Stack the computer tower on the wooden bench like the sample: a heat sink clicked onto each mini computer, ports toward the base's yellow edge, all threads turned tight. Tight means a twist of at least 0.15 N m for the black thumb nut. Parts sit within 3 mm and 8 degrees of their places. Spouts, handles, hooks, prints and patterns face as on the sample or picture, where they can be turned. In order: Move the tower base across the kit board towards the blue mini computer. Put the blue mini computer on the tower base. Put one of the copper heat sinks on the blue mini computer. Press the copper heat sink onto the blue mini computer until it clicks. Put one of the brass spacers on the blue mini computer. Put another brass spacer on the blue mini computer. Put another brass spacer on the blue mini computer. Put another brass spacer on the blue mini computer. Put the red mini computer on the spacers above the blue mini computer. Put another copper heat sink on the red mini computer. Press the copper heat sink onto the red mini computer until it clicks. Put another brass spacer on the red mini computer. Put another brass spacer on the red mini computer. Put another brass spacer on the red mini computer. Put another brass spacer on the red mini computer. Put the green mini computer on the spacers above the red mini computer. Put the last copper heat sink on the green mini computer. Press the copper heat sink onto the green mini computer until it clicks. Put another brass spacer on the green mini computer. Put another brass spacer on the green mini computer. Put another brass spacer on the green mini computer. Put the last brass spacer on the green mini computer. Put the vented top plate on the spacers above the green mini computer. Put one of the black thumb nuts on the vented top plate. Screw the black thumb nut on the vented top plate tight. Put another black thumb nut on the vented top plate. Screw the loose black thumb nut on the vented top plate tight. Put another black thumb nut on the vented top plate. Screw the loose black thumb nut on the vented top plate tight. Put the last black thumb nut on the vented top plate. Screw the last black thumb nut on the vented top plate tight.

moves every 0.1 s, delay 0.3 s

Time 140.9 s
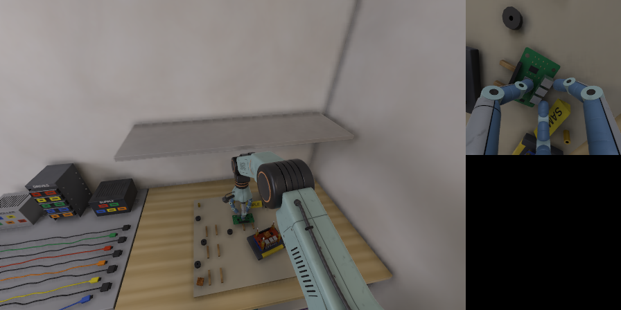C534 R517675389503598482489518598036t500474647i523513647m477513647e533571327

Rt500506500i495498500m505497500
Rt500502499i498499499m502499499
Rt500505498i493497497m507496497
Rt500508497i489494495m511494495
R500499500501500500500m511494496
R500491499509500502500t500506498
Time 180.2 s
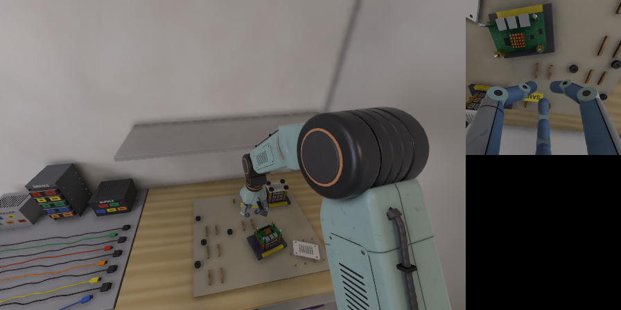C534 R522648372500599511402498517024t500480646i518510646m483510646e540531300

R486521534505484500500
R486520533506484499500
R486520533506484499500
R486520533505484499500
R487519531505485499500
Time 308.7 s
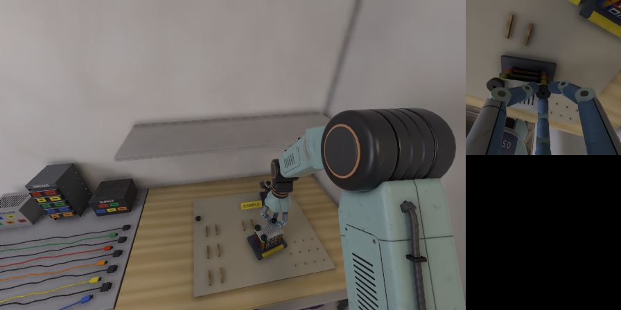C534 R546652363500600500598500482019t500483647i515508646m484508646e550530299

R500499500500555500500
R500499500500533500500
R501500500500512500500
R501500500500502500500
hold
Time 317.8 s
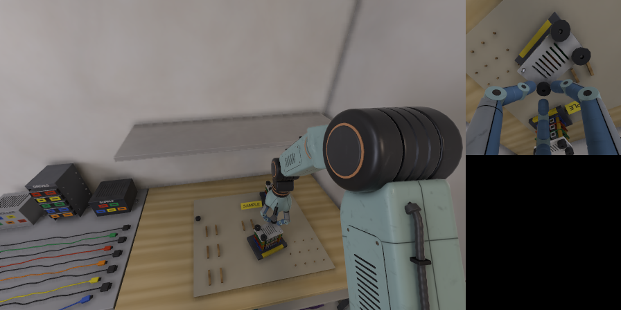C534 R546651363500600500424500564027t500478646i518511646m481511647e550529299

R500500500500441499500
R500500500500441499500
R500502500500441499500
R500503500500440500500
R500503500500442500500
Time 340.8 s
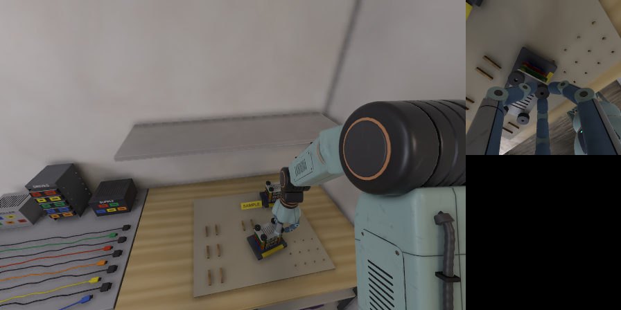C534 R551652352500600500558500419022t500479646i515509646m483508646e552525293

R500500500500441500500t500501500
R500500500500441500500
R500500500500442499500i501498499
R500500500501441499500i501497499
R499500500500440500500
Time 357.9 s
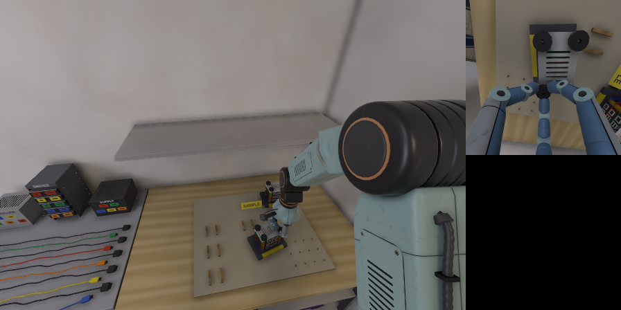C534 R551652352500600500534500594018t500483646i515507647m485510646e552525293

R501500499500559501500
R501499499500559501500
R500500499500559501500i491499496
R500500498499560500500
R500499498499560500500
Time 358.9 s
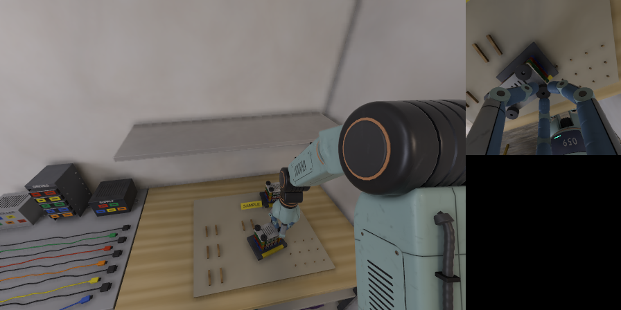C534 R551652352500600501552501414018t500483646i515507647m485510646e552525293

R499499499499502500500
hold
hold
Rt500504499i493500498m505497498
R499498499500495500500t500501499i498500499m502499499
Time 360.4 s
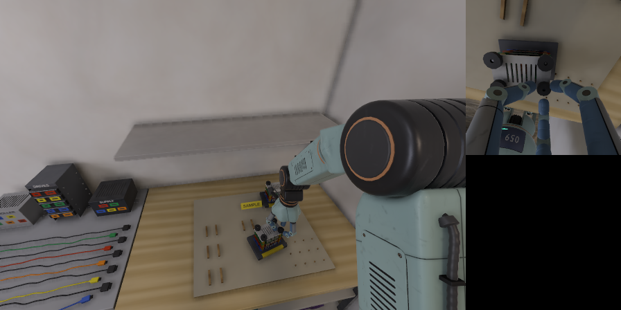C534 R551651352500600500599500515027t500479647i519510647m482511646e552525292

R500500500500441499500
R500500500500441500500
R500500500500440500500
R500500500500442499500
R500500500500442499500
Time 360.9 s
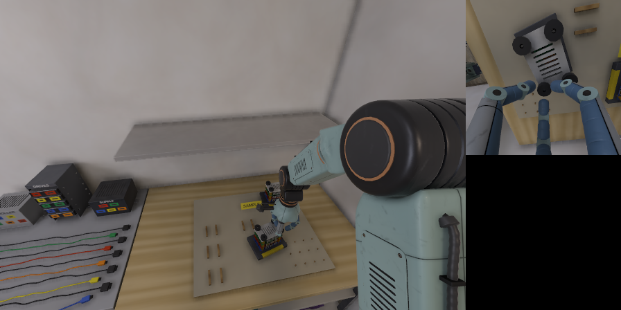C534 R551651352500600500528500596028t500478647i519510647m481511646e552525292

R500500500500440500500
R500500500500441500500
R500500500500441499500
R500500500500442499500
R500500500500440499500
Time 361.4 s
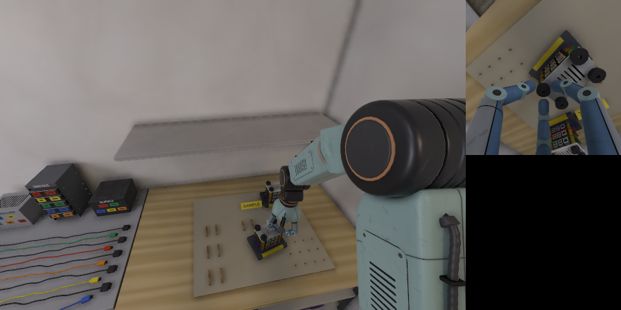C534 R551651352500600500425499566028t500478647i519511647m481511646e552524292

R500500501500440500500
R500500500500440500500
R500501500500441499500
R500503500501441499500
R500504500501440500500
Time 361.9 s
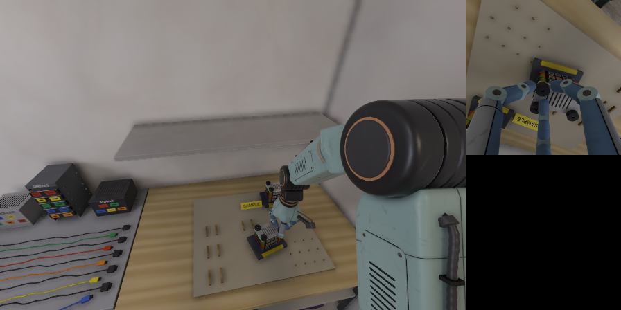C534 R551651352500600500407500462028t500478647i519511647m481511646e552525292

R500503500500444499500
R500502500500465499500
R500501500500489500500
hold
R500500500500500500500
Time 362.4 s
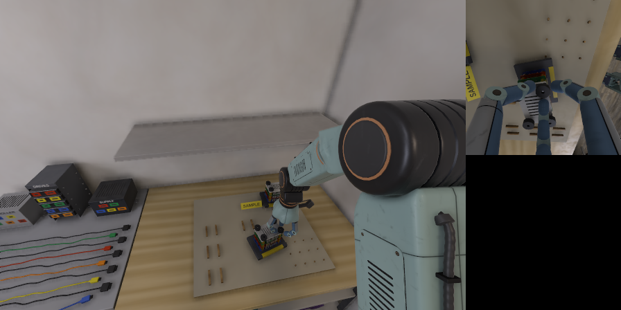C534 R551652352500600501479501402028t500478647i519511647m481511646e552525293

R500500500500504500500t500505500i495497500m503497500
R500500500500525500500
R500500499500547501500t500505500i495497500m504498500
R500500499500558501500t500500499m504498500
R501500499500559501500t500500499i499500499m504498500
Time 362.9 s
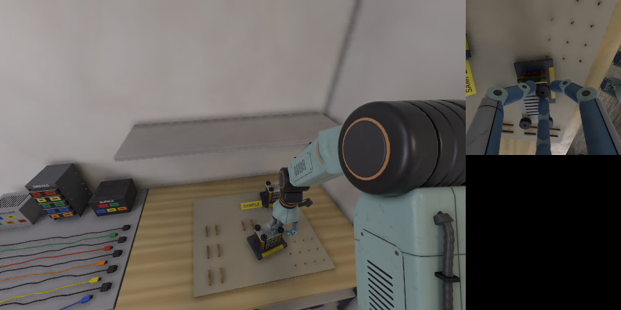C534 R551652352500600501473501404024t500480647i517509647m483510646e552525293

R500501500499558501500t500505498i495498497m503498498
R500501500499559500500t500508498i491496496m507495496
R500500500500559500500
R500500500500558501500
R500500500500560501500i491497496
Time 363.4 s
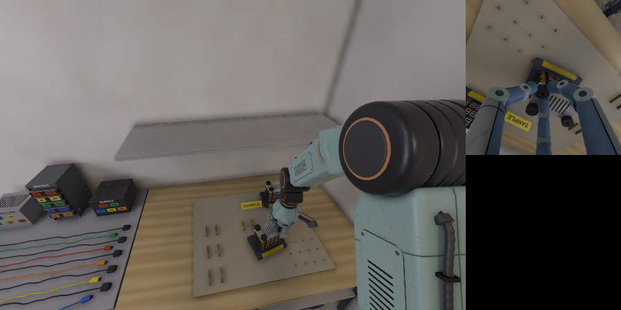C534 R551652352500600500400500490018t500483646i515507647m485510647e552525293

R501500500500560501500
R501500500500559501500m506494497
R501500500500559501500
R501500500499559500500t500504498i490499496m504492497
R500500500499559501500
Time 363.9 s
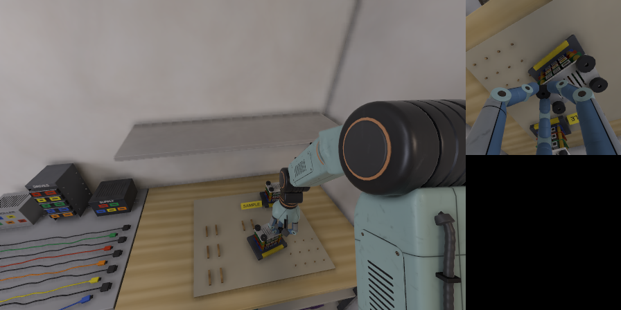C534 R551652352500600501447499585018t500484646i515506647m486512647e552525293

R500500500500560501500i488501496m502489497
R501500499500556500500
R500500500500487500500
hold
hold
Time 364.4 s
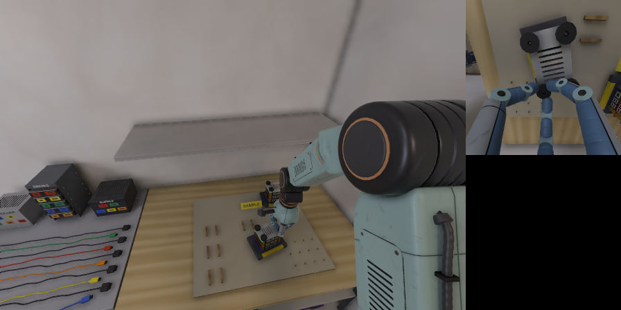C534 R551652352500600501544500590019t500483646i516504647m489514646e552525293

hold
hold
Rt500504499i493500498m504494498
R501499499500496500500t500501499i498500499m501498499
R501498499500475500500t500499500i501501500m499501500
R501497500500452499500t500497500i503502500m497501500
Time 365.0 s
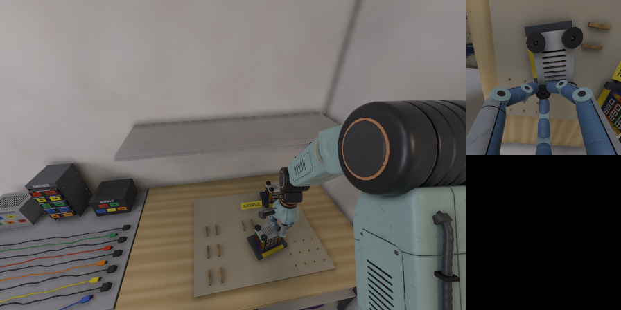C534 R550652352500600500523500597019t500483646i515506647m484510647e552525293

R501497500500442499500t500496500m497502500
R500498500500442500500m498501500
R500500500500441500500i502502500
R500502500500442499500m500499500
R500504500501440499500
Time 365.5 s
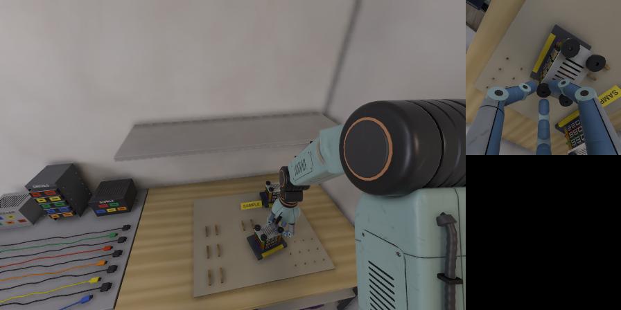C534 R551651352500600500444500583026t500479647i518508647m481512647e552525293

R500504500501444500500i500502499
R500502500500465500500
R500501500500488500500i500501500
hold
hold
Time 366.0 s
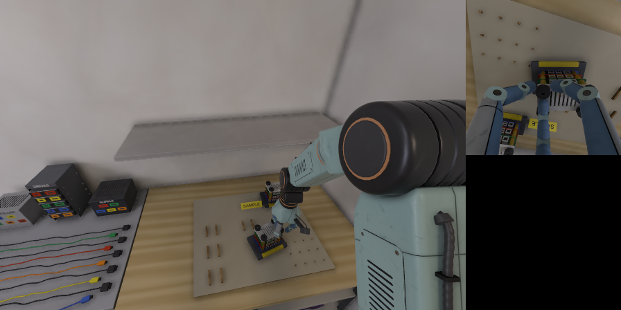C534 R551653352499600501400499502027t500478646i519511646m481511647e552525293

Rt500505500i496497500m505497500
Ri495497500
R500499500t500505500i495497500m505497500
R500499500t500499500i495497500m500500499
Rt500501499i498499499m503498498
Rt500508497i491495495m511494495
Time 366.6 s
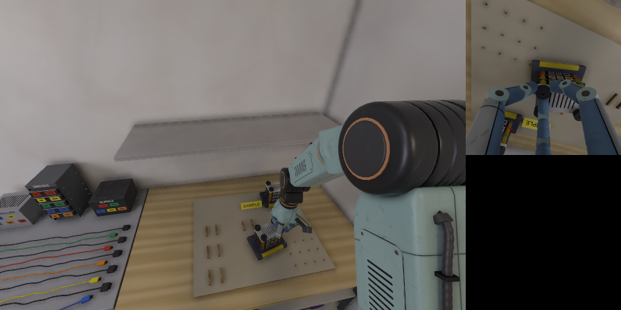C534 R551653352499600501400499500022t500482647i517509647m483510647e552525293

Rt500513494i486492491m517490491
Rm517490491
R500500500500502500500i486492492
R500499500500511500500m515490492
R500499500500521500500
R500500500499526500500m514489492
R500500499499526500500t500513494i483493491m515487491
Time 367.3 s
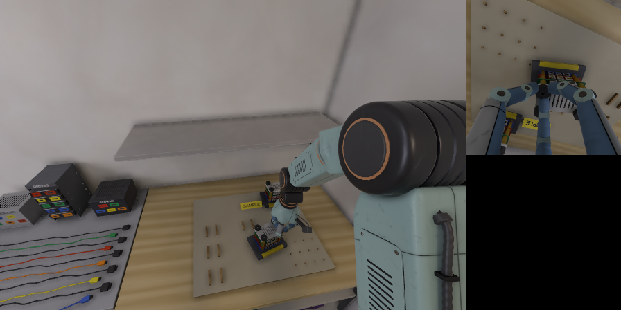C534 R551653352499600501400499503017t500483646i514508646m486510647e552525293

R500499499500526500500t500515493i480493489m516485489
R500499499500527500500t500517492i477494488m517483488
R500499499500527500500m516482488
R500499499500526501500i476497488m515480488
R500499500500526501500i476499488m513478488
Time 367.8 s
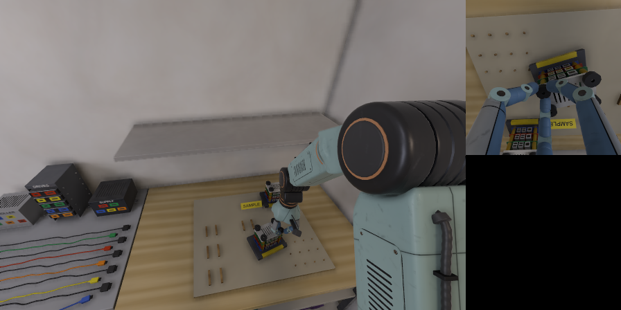C534 R551653352500600500413500549017t500483646i516504646m488512646e552525293

R500499500500525500500i475500488m512476487
R499499500500519500500
R500499500500513500500i474502488m511475487
R500500500500494500500
Rt501515492i474504488m511473487
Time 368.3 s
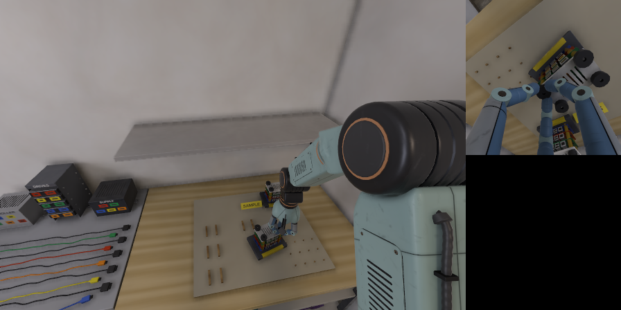C534 R551653352500600500445500583016t500485646i516502646m489513646e552525294

hold
hold
Rt501515492i474504488
Rt500508496i487500494m508487494
R501499500t500499500i500499500m501500500
Rt500498500i502501500m498501500
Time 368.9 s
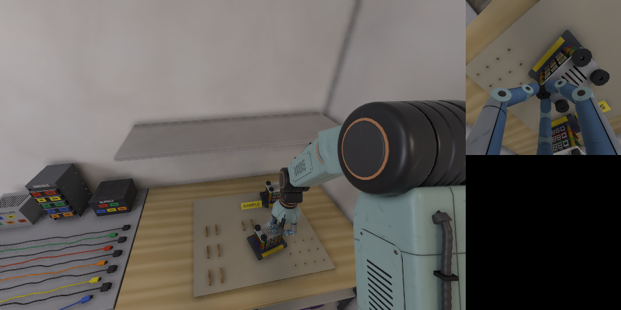C534 R551653352500600500442500581016t500484646i515503646m488512647e552525294

Rt500496500i503503500m496501500
Rt500496500m495500500
Rt500498500
Ri501502500
R500493499t500489500i509509500m489504500
R500482498t500486500i511511500m487504499
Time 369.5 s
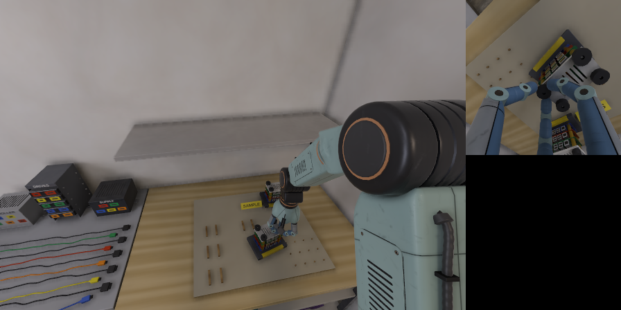C534 R551652352500600500443499582025t500479646i519505646m484514647e552525293

R500472490
R500463479m494501500
R501462470i502502500
R502465465
R502471466m499500500
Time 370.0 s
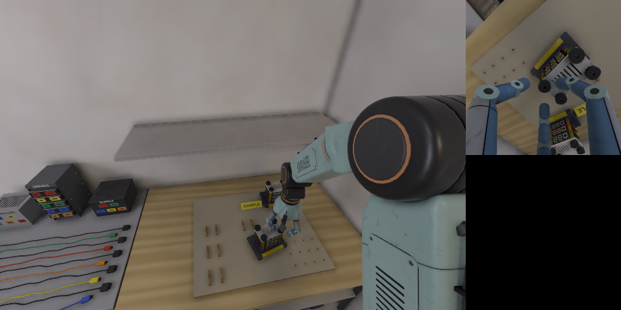C534 R551643349500600501443499582050t500466646i529516646m472518646e552519282

R501480474
R500489484
R500496494
hold
hold
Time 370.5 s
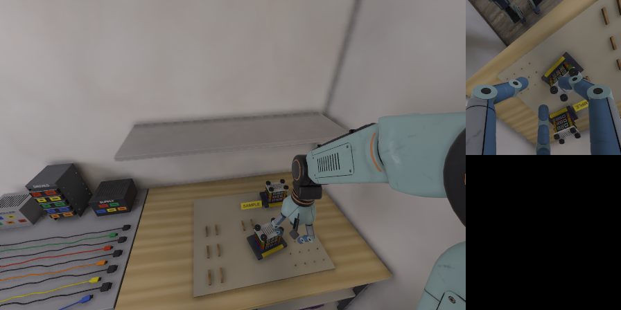C534 R551628334500600501443499582053t500465646i530517646m470518647e553512264

hold
hold
hold
hold
hold
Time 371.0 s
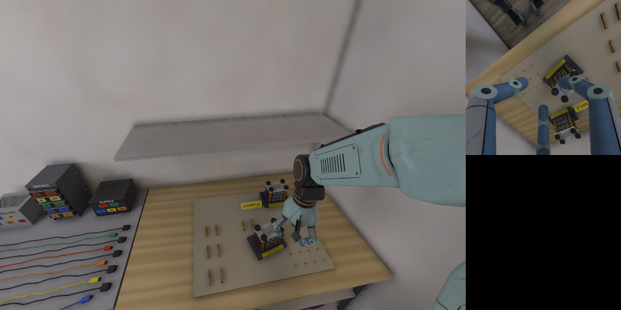C534 R551627332500600500443499582053t500465646i530517646m470518647e553512262

hold
hold
hold
hold
hold
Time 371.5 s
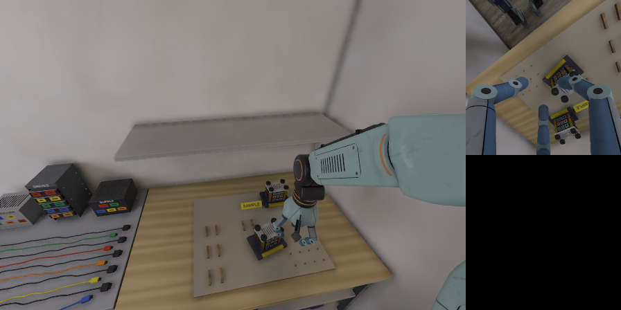C534 R551627332500600500443500582053t500465646i530517646m470518647e553512262

done
